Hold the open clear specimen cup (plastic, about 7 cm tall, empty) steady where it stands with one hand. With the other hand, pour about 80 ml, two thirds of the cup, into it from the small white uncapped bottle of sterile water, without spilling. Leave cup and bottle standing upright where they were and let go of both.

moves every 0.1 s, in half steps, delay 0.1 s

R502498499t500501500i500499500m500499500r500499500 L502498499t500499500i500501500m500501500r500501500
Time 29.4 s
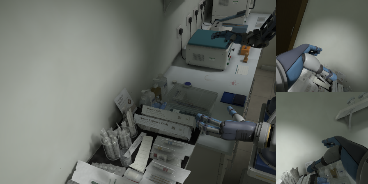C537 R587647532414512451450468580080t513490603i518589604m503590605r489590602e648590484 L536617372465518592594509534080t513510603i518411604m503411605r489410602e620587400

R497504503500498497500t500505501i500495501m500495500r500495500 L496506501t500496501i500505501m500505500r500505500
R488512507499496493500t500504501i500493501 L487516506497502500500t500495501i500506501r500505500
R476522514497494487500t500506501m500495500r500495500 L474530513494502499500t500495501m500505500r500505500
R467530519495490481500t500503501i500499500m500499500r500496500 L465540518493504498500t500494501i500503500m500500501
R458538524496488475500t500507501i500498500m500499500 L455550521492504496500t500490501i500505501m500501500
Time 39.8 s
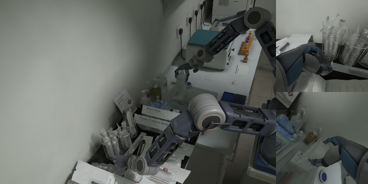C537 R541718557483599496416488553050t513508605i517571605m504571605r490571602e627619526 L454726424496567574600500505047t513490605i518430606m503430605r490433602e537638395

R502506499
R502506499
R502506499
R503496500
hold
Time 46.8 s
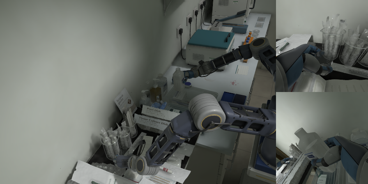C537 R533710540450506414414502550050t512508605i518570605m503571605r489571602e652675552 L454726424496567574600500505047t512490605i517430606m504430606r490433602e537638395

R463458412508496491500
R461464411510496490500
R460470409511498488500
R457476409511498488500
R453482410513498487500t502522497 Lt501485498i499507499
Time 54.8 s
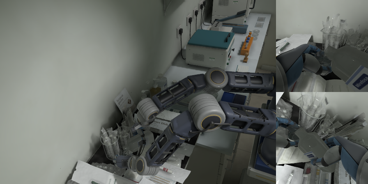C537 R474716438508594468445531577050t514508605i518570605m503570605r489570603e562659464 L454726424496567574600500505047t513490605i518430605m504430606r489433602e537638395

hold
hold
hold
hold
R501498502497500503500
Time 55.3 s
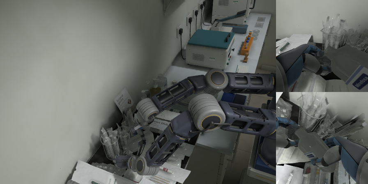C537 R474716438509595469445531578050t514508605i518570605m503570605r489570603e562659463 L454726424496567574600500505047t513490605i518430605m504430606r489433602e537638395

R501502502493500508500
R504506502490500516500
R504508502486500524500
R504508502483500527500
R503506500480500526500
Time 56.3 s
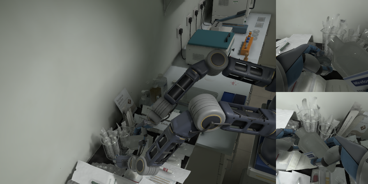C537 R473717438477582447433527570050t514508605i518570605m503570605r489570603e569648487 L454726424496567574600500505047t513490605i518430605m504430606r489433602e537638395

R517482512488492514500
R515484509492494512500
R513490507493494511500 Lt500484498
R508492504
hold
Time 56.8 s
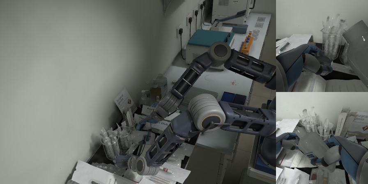C537 R477713440471572437425524562050t514508605i518570605m503570605r489570603e575644497 L454726424496567574600500505047t512490605i518430605m504430606r489433602e537638395

hold
hold
hold
hold
hold
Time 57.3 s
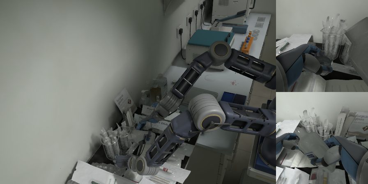C537 R477713440471572437425523562050t514508605i518570605m503570605r489570603e575644497 L454726424496567574600500505047t512490605i518430605m504430606r489433602e537638395

hold
hold
hold
hold
hold
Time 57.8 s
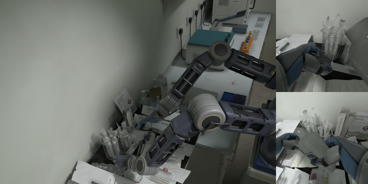C537 R477713440471572437425523562050t514508605i518570605m503570605r489570603e575644497 L454726424496567574600500505047t512490605i518430605m504430606r489433602e537638395

R513490516497498503500
R525482534492498506500
R536474551490496510500e542486561
R545468559490494513500e553490575 Lt499488499i500505500m500505499
R551464569489494514500e565494584 Lt500496500i500502500m500502500r500501500
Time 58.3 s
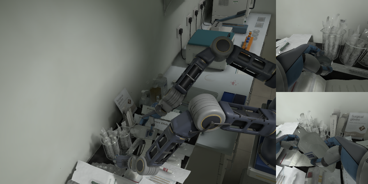C537 R482710447469568433423523559050t514508605i518570605m503570605r489570603e580641505 L454726424496567574600500505047t512490605i518430605m504430606r489433602e537638395

R556462576486494514500e576502591 Lt500501500i500499500m500499500r500499500
R557466580484494515500 Lt500503500i500497500m500497500r500496500
R557470583484494518500 Lt500504500i500495500m500495500r500494500
R556480586485496517500 Lt500513500i500487500m500487500r500485500
R556486586484498515500 Li500490500m500490500
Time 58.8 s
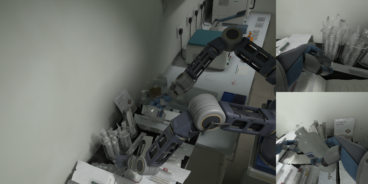C537 R496700468464553423417518552050t514508605i518570605m503570605r489570603e601644529 L454726424496567574600500505054t512494605i518427605m504427606r489429602e537638395

R555492587484498515500 Lt500507499
R554498590485498517500 Lr500498499
R553500591484500518500
R552502589483500517500
R552502589484500515500 L502492493
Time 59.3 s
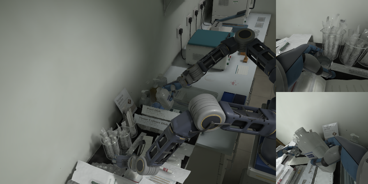C537 R510698492457535417414512549050t514508605i518570605m503570605r489570603e627659546 L454726424496567574600500505074t512504604i518417606m504417606r489417602e537638395

R552506589486500514500 L503484487
R549512589486500514500e558528512 L504474479
R547516590487500513500e550528508 L503466472
R546522589490502513500e541528506 L503456462
R543530589490504510500 L504446453
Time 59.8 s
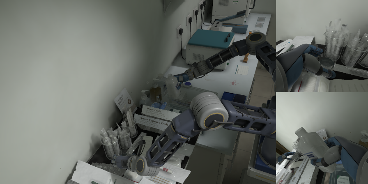C537 R524701517454517413412506548050t514508605i518570605m503570605r489570603e645668551 L454721420496567574600500505074t512504604i518417605m504417606r489417602e539635393

R539534587490504510500 L504440451
R538540585492504509500 L505438455
R538542585493504508500 L505438455
R538542582493504508500 L503436456
R534542578493504508500 L502436458
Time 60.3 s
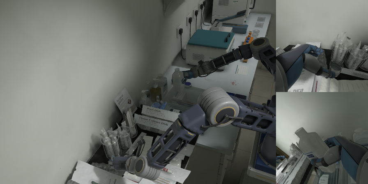C537 R534711542450505414414502551050t514508605i518570605m503570605r489570603e653677552 L455705408496567574600500505074t512504604i518417605m504417606r489417602e545627389

R530544569495504507500 L505438458
R522548546495502504500 L505444462
R513550526497502503500 L504450466
R506544511 L502458470
R501536502 L502464478
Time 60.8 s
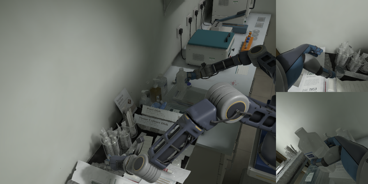C537 R541724558447498415415500553050t514508605i518570605m503570605r489570603e652689551 L455690397496567574600500505074t512504604i518417605m504417606r489417602e550621387

R502524499 L502472483
R502514499t500517498i500490499m500494499r500498500 L503482487
Rt500506500i500497500m500498500r500499500 L502490493
Rt500499500i500501500m500501500r500501500
Rt499497500i500504500m500503500r500504500
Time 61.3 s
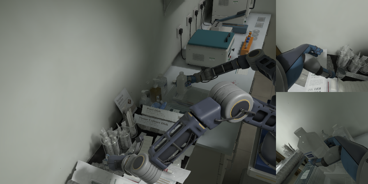C537 R541730558447498415415500553051t514507605i518570605m504570605r489570603e650693551 L456683393496567574600500505074t512504604i518417605m504417606r489417602e551619385

Rt499496500i499505500m500505500r500506500
Rt498491500i499510500m500510500r500510500 L502498499
R502498499m500508500
Rt499496500i500504500
hold
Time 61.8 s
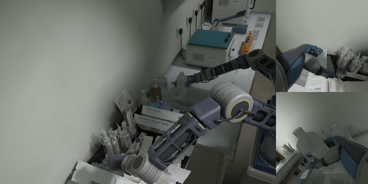C537 R541731558447498415415500553070t513497605i517580606m503580606r489580603e650694551 L456683393496567574600500505074t512504604i518417605m504417606r489417602e551619385

Rt500501500
hold
hold
R502494499507500497500
R502490499514500492500
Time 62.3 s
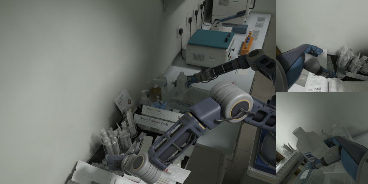C537 R541731558447499415415500553071t513497605i517581606m503581605r489582603e650692551 L456684393496567574600500505074t512504604i518417605m504417606r489417602e551619385

R503484500520500486500
R502482499526500484500
R502482499529500482500
R502480499531500481500
R500478500531500481500
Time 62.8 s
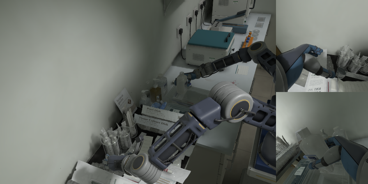C537 R541728558449526418415500553071t513497605i517581606m503581605r489582603e651676552 L456684393496567574600500505074t512504604i518417605m504417606r489417602e551619385

R500478497531500481500
R500478497533500481500
R500480497533498481500
R500480497531498481500
R499480496531500481500
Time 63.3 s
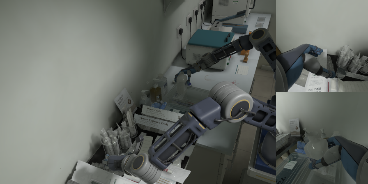C537 R541724558457558431415500553071t513497605i517581606m503581605r489582603e648655549 L456684393496567574600500505074t512504604i518417605m504417606r489417602e551619385

R499482496533500481500
R499482496533500481500
R499484496533502484500
R499488493534502485500
R499492493534502485500
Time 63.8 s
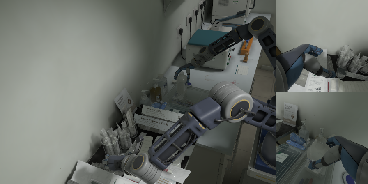C537 R541720558468583454416498553071t513497605i517581606m503581605r489582603e640636541 L456684393496567574600500505074t512504604i518417605m504417606r489417602e551619385

R499492493536502487500
R499494493534502488500
R499494493530502489500
R498494494528502490500
R499496496524502491500
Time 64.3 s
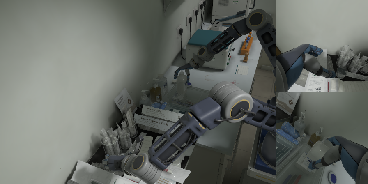C537 R541720557478595480416492554071t513497605i517581606m503581605r489582603e633626533 L456684393496567574600500505074t512504604i518417605m504417606r489417602e551619385

R501496494518500493500
R502496496515500496500
R502498499
R502498499503500497500
hold
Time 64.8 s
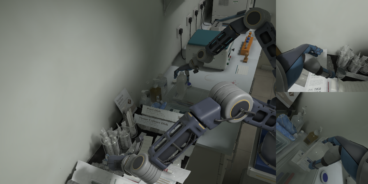C537 R541719557483598496416487552071t513497605i517581606m503581605r489582603e627620527 L455684393496567574600500505074t512504604i518417605m504417606r489417602e551619385

R502498499500500500500t500505500i500495500m500494500r500495500
Rt500511500i500489500m500488500r500489500
Ri500489500m500488500r500489500
Rt500509500i500490500m500488500r500489500
Rt500501500i500501500m500501500r500496500
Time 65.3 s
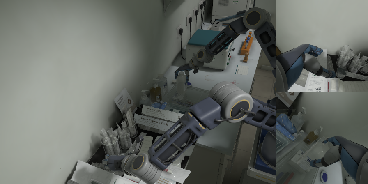C537 R541719557483599496416488552053t513505605i517571606m504570606r489571603e627620527 L455684393496567574600500505074t512504604i518417605m504417606r489417602e551619385

Rt500508500i500499500m500501499
R502498499t500516499i500495500m500499499r501499499
Rt500517499i500493500m500496499
Rt500517498i500490499m500493499
Rr500497500
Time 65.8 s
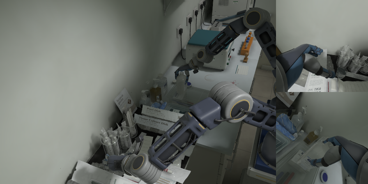C537 R541719557483599496416488552052t513507605i517571606m503571605r490570602e627620527 L455684393496567574600500505074t512504604i518417605m504417606r489417602e551619385

Ri500490499m500493499
Rt501517498
hold
R502496499
R502488499
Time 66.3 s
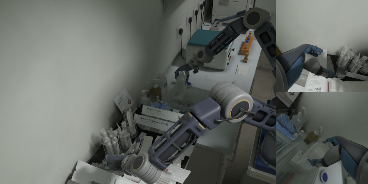C537 R541719557483599496416488552051t513507605i517570605m503570605r489569602e627620527 L455684393496567574600500505074t512504604i518417605m504417606r489417602e551619385

R499478498
R489468496
R476462489500502500500
R452474479500504500500
R431490471501506502500
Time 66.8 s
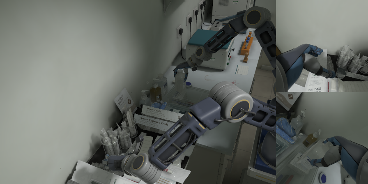C537 R538714556483599496416488553051t513507605i517570605m503570605r489569602e624616522 L456684393496567574600500505074t512504604i518417605m504417606r489417602e551619385

R420498467
R420496467500504500500
R420496467500506500500
R416498470500506500500
R415498484500506500500
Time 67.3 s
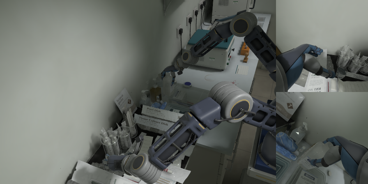C537 R516713547483598497419488557050t513507605i517570605m503570605r489569602e603618509 L455684393496567574600500505074t512504604i518417605m504417606r489417602e551619385

R418496500
R429496514501502502500
R440496525501502502500
R453496528t499518498
R463498525502502499500
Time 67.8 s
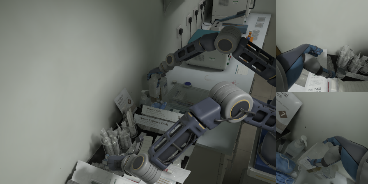C537 R495713549483598497421488560050t513507605i517570605m503570605r489569602e583629497 L455684393496567574600500505074t512504604i518417605m504417606r489417602e551619385

R474498521
R483496514
R493496508
hold
hold
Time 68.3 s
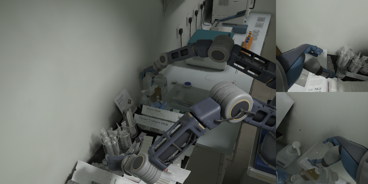C537 R488713553484599498421488560050t512507604i517570605m503570605r489569602e578638496 L455684393496567574600500505074t512504604i518417605m504417606r489417602e551619385

R503510500
R503522500
R503536500500500503500
R503544500
R501556502
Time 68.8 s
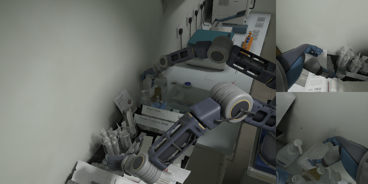C537 R488719554482598498421487560050t512507604i517570605m503570605r489569602e577641499 L455684393496567574600500505074t512504604i518417605m504417606r489417602e551619385

R500562500
R503560500
R502556499
R500548497
R502540499
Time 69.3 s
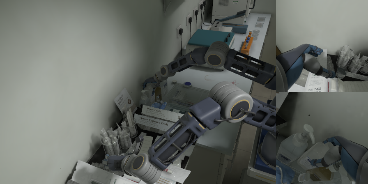C537 R488735553482598497421487560050t512507604i517570605m503570605r489569602e576649503 L455684393496567574600500505074t512504604i518417605m504417606r489417602e551619385

R502530499
R500524497t501517498
R502514499
R502508499
hold
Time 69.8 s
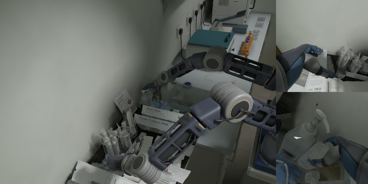C537 R487743553482598498421487560050t513507604i518570605m503570605r489569602e575655505 L455684393496567574600500505074t512504604i518417605m504417606r489417602e551619385

hold
R502496499
hold
hold
hold
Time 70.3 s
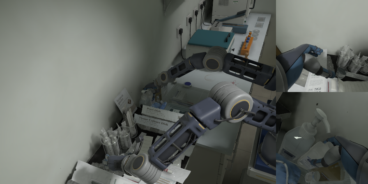C537 R487744553482598498421487560050t513507604i518570605m503570605r489569602e575656505 L455684393496567574600500505074t512504604i518417605m504417606r489417602e551619385

R503498500t500515499i500492499m501495499
Rt500506500i500497500m500498500r500499500
Rt500499500i500501500m500501500r500501500
Rt500497500i500503500m500503500r500503500
Rt500496500i500505500m500505500r500505500
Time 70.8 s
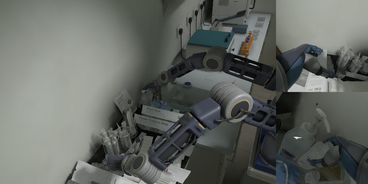C537 R487743553482598498421487560053t513505604i518571605m504570605r489569602e575656505 L455684393496567574600500505074t512504604i518417605m504417606r489417602e551619385

Rt500491500i500510500m500511500r500512500
Rt500493500m500509500r500510500
Rt499496500i500504500m500505500
Rt499500500
R503490497
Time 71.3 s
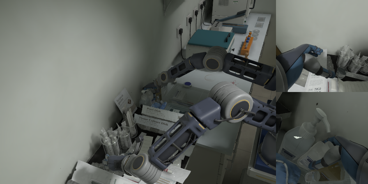C537 R487744553482598498421487560072t513497604i518581605m504581605r489581602e575656505 L455684393496567574600500505074t512504604i518417605m504417606r489417602e551619385

R505478496500502500500
R503458497
R503440497
R506416498502500499500
R512402493
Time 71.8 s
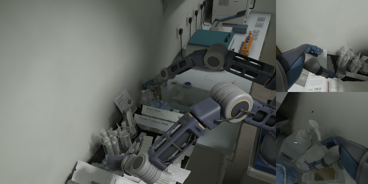C537 R487735553482598498422487561071t512497604i518581605m504581605r489582602e575649502 L455684393496567574600500505074t512504604i518417605m504417606r489417602e551619385

R526402479503500503500
R546412468505500506500
R554428462505500506500
R553442460505500506500
R545454464504500505500
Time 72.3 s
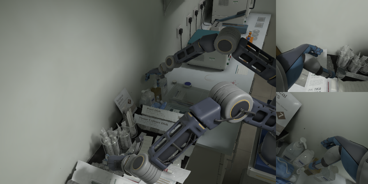C537 R497710545479598502422482560071t512497604i518581605m504581605r489582602e589622496 L456684393496567574600500505074t512504604i518417605m504417606r489417602e551619385

R539460471504500505500
R529470479
R523478487501500502500
R512488490
hold
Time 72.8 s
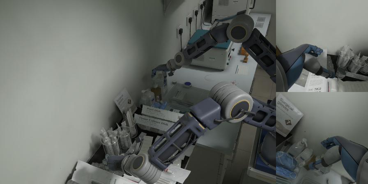C537 R505702539476597504423478560071t512497604i518581605m504581605r489582602e596614494 L455684393496567574600500505074t512504604i518417605m504417606r489417602e551619385

hold
hold
hold
hold
hold
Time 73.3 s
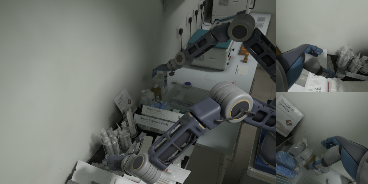C537 R505702539476597504423478560071t512497604i518581605m504581605r489582602e596613494 L455684393496567574600500505074t512504604i518417605m504417606r489417602e551619385

hold
hold
hold
hold
hold
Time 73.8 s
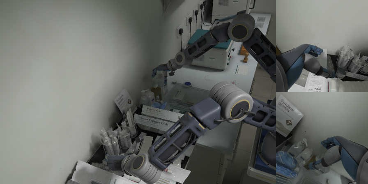C537 R505702539476597504423478560071t512497604i518581605m504581605r489582602e596613494 L455684393496567574600500505074t512504604i518417605m504417606r489417602e551619385

hold
hold
hold
hold
hold
